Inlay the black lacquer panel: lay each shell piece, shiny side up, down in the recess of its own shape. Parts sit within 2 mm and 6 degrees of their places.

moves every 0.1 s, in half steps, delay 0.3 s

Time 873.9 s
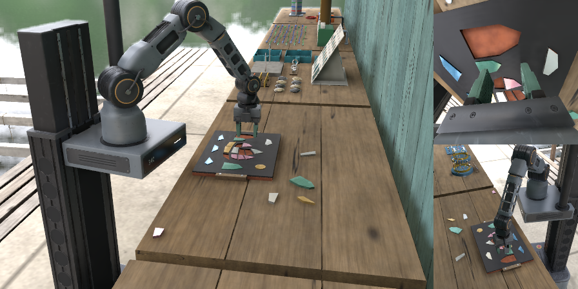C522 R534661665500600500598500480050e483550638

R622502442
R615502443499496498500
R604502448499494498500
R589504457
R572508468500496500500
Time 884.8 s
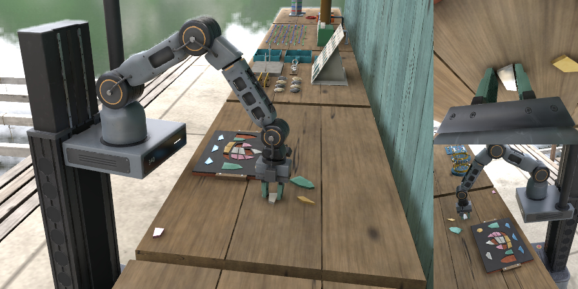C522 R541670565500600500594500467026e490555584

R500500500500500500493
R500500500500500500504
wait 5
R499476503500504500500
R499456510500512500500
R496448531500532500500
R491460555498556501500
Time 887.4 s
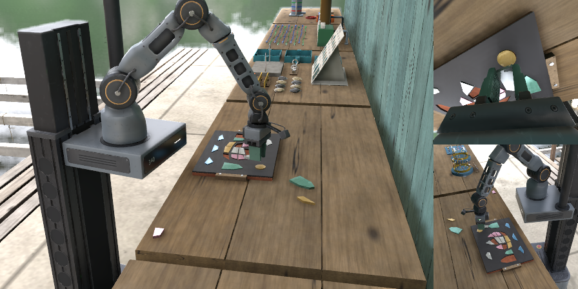C522 R533660614500600499445500416025e483542611

R489502563502570499500
R490506553502560499500
R493512542500550500500
R496518531500534500500
R497520518500518500500
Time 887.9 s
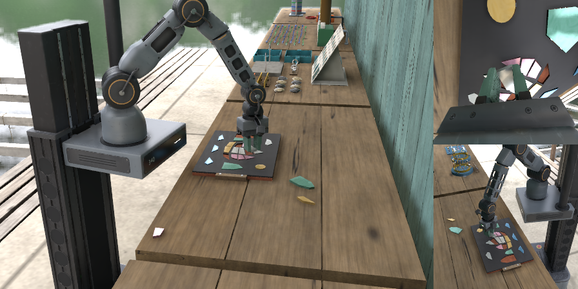C522 R530660632500600500405500470025e482542621

R499514506500508500500
hold
R500500500
hold
hold
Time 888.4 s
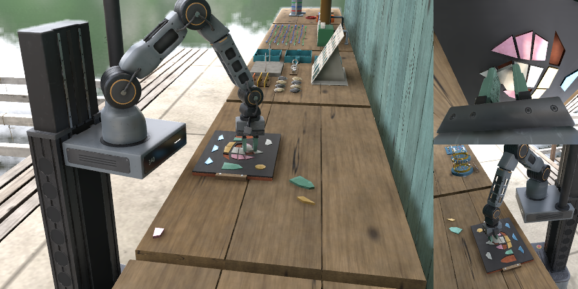C522 R529664639500600499400500497025e483545625

R500502500500498496500
R500504500498496492500
R500506500499496494500
R500506500
R500506500
R500504500
R500502500
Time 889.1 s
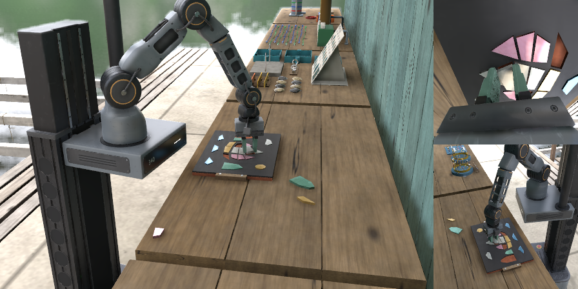C522 R529665639504600499400504495025e483544626

hold
hold
R500500500500500500510
R500500500500500500508
hold
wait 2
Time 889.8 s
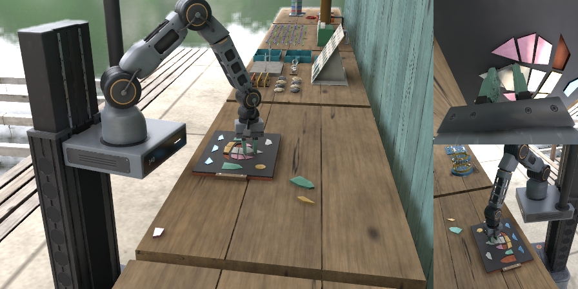C522 R529666639504600499400504495025e483545626

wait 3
R500492500
R501484497
R505478485500498500500
R513480468500494500500
R526486439501490502500
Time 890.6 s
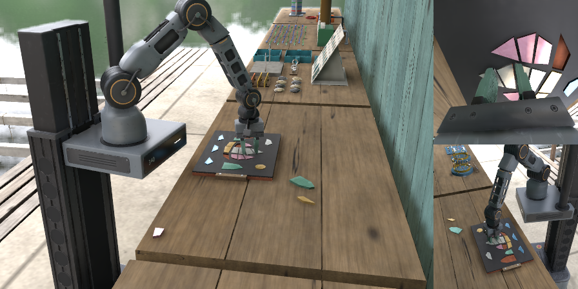C522 R529665639504600499400504495033e483545626

R538494413499484503500
R546498395499482503500
R548500386498480501500
R548500384500478500500
R549500381501478502500
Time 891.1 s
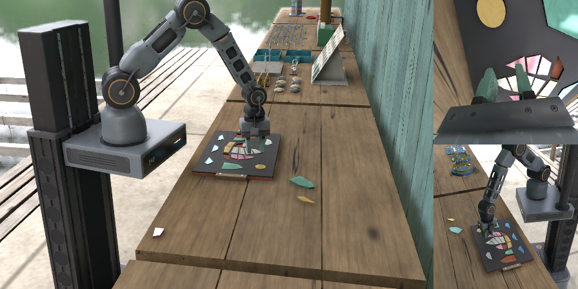C522 R534661627503600499401503488033e483543619

R549500381501478502500
R552500381498478501500
R550500383498478501500
R549502385498480501500
R546502392500482500500
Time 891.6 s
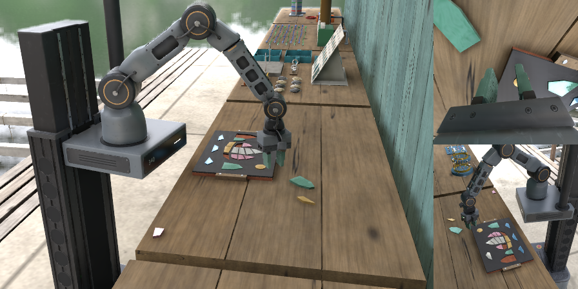C522 R547661597502600500405502469033e489549602

R543502401500482500500
R536504417500484500500
R527508434500488500500
R519514458500492500500
R510518478
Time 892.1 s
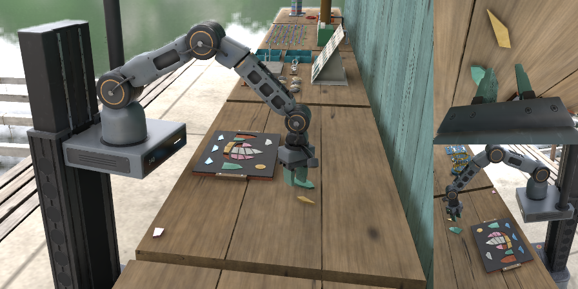C522 R560661565500600500413501451033e495563585

R503514493
hold
R500500500
hold
R500502500500500500493
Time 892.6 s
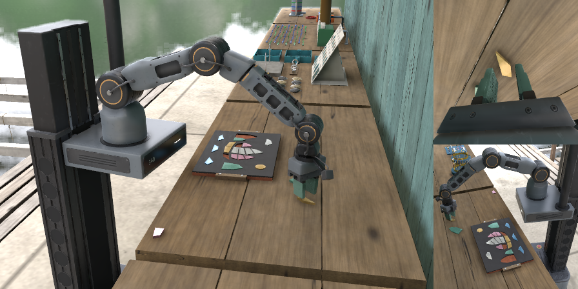C522 R563664557500600501415500447033e496569582

R500510500
R500518500
R500520500
R500518500
R500512500
R500508500
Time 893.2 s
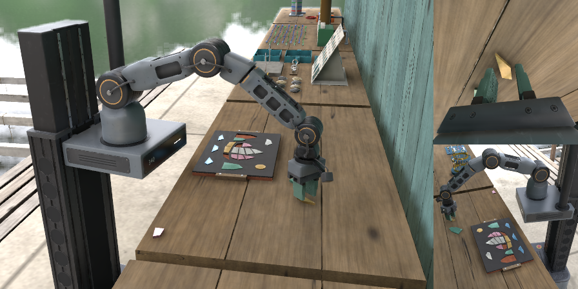C522 R563666557500600500415500447030e497570582

hold
hold
R500500500500500500493
hold
hold
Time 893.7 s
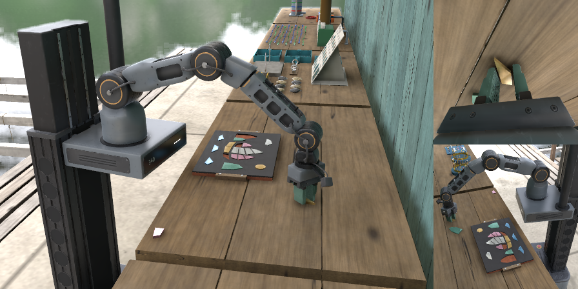C522 R563669557500600500415500447026e497572582

R500500500500500500493
R500500500500500500493
hold
R500500500500500500493
R500500500500500500504
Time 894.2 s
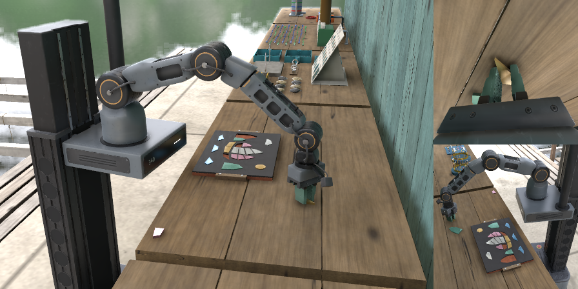C522 R563669557500600500415500447019e497572582

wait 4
R499478503
R494458509500502500500
R478450532500506500500
R457458559498512501500
R439472584498516501500
R430488597500518500500
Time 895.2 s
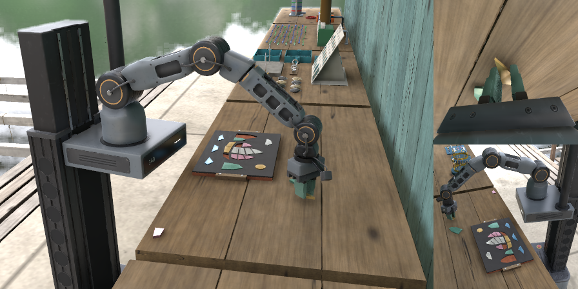C522 R562664559500600500415501448018e496569582

R426498602501520502500
R426500602501520502500
R425500603501520502500
R425500603500520500500
R426500602500522500500
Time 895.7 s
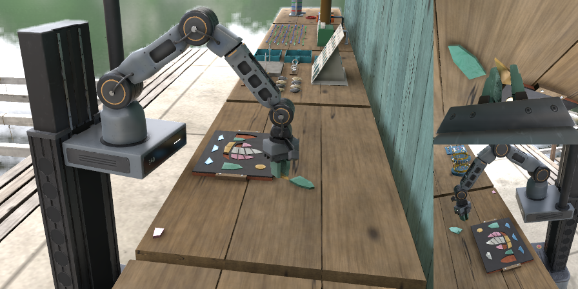C522 R544659585500600500407500463018e487548596

R426500602501522502500
R426500602503520501500
R427500599502518499500
R433500593500518500500
R441502583501518502500
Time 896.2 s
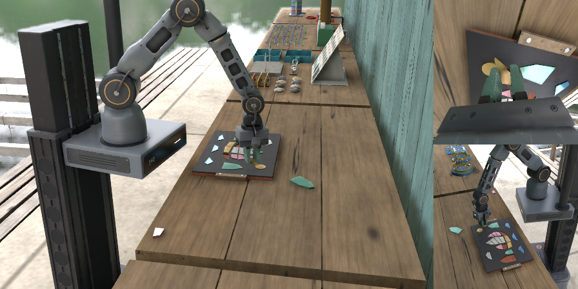C522 R526659609500600500402500480018e481540607

R451506570501514502500
R462512556500510500500
R475520536500506500500
R487524517501504502500
R497516507
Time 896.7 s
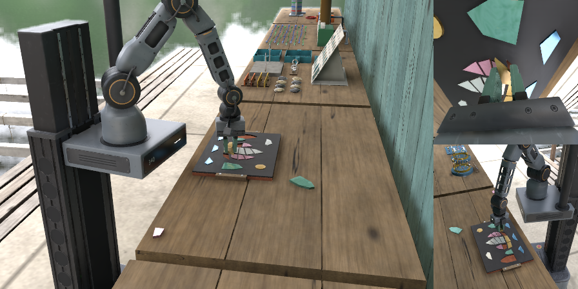C522 R511660631500600500400500494018e474535620

hold
hold
hold
R500502500
R500506500
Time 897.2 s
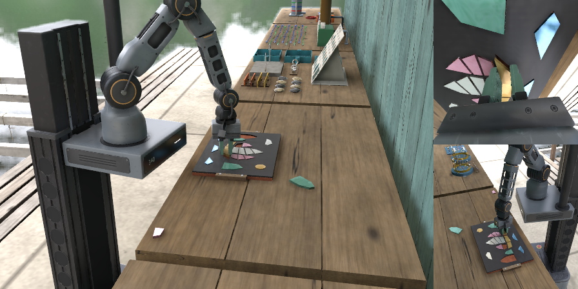C522 R508664634500600500400500497018e476537624

R500508500
R500506500
R500506500
hold
R500504500
hold
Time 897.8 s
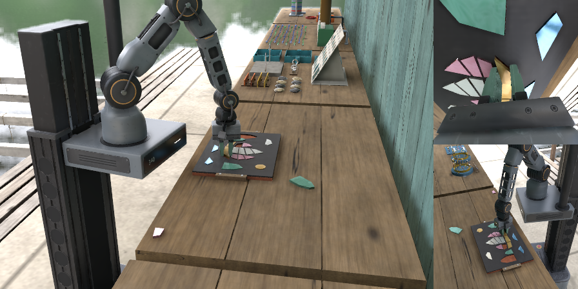C522 R508665634500600500400500497018e477538624

hold
hold
R500498500500500500510
R500498500500500500507
hold
hold
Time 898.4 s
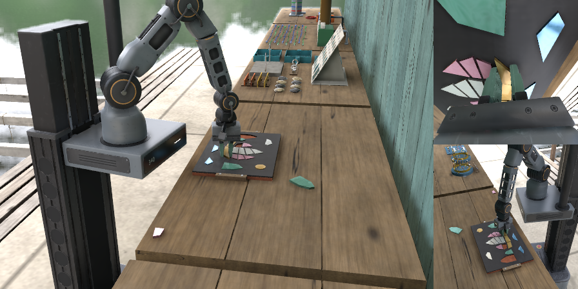C522 R508666635500600500400500497018e477538624

hold
hold
hold
hold
R500494500
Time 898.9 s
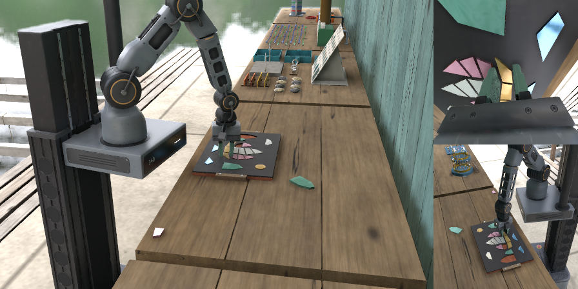C522 R508666635500600500400500497025e477538624

R498484497
R495478484500496500500
R492476467500490500528
R484484439500480500500
R476492411500470500500
R468498391502464499500
R465498383500462500500
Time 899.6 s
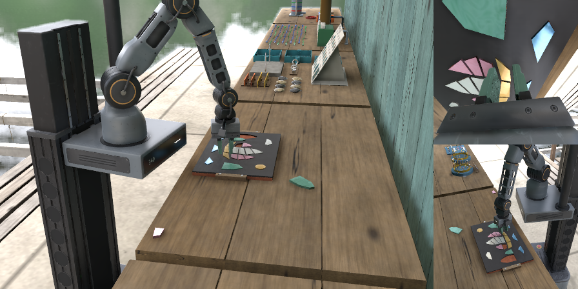C522 R507661630500600500400500492025e473534619

R463500379500464500500
R462500378500464500500
R460500377500464500500
R461500379497464499500
R457500381497464499500
